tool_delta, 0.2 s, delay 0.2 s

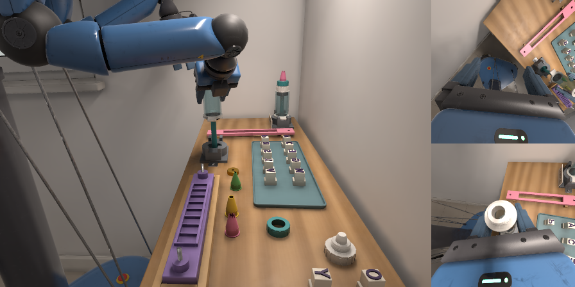R -20 150 713, -19 65 74, 97 0 24, 50. L -108 94 940, 19 98 0, 52 -10 -85, 94. Base. Camera 312, -2 37 93, 100 5 0

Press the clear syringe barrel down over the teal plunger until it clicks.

R456502536505502506487 B500500500
